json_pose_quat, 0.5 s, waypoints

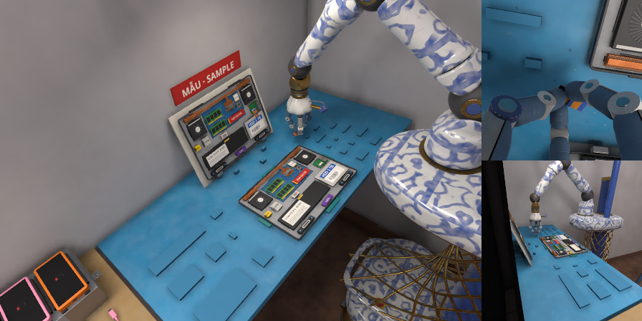R 535 10 57, 0 -1 -100, 36 93 -1, 5, tips 0 -4 145, 13 5 147, -13 4 147. Base. Camera 4 794 775, 56 -49 -67, -74 -67 -12
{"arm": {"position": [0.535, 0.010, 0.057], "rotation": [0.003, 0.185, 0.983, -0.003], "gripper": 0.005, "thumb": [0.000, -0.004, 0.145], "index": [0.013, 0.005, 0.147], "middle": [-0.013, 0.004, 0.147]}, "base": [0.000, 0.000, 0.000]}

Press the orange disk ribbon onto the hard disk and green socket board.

{"arm": {"position": [0.452, 0.048, 0.055], "rotation": [-0.001, 0.462, 0.887, -0.001], "gripper": 0.000, "thumb": [0.000, -0.004, 0.144], "index": [0.005, 0.003, 0.143], "middle": [-0.005, 0.003, 0.143]}}
